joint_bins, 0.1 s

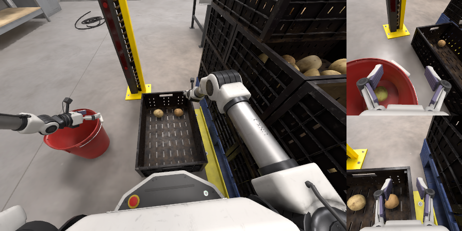R joints 99 -7 63 20 19 166, 824 -192 240, 80 -3 -60, -3 -100 1, 60. L joints 126 47 101 -82 26 -161, 619 418 313, 71 -38 -59, -40 -91 10, 96. Torso joints 73. Camera 129 -6 878, 61 -6 -79, -9 -100 0

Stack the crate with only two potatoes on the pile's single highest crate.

128 129 129 123 129 129 159 125 113 137 154 135 123 255 128
